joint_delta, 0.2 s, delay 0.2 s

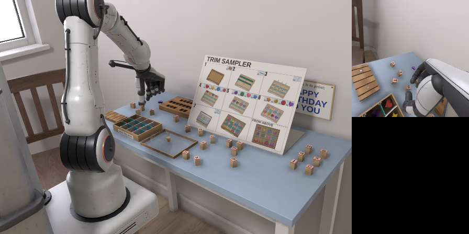R joints -31 12 114 -1 22 -4, 551 339 70, -7 5 -100, 88 47 -4, 15, tips 24 40 155, 24 93 157, 9 62 105, -14 57 94, -31 56 84. Torso joints 418. Base. Camera -289 -693 623, 63 64 -43, 68 -73 -8

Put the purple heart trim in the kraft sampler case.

R461613345167610927500t500500500i500500500m500500499r500500500l501500499 B500500500
